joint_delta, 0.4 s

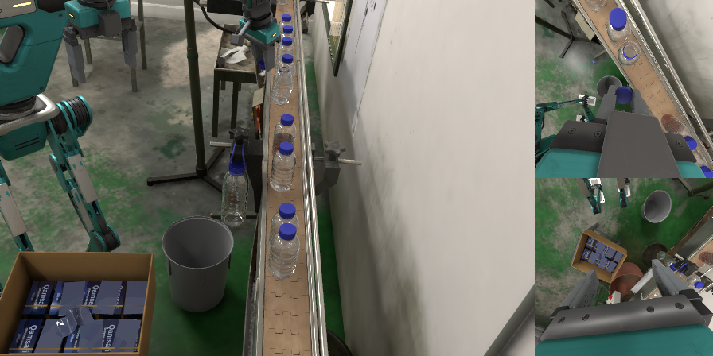R joints 120 1 -91 75 -61 96 -104, 404 67 1073, 0 0 -100, 0 100 0, 94. L joints 63 87 -54 103 73 -105 103, 362 533 932, -3 31 -95, 100 2 -2, 29. Torso joints 120. Camera 1184 -328 1535, -51 57 -64, 69 72 10

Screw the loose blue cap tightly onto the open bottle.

L492485504368439501511471
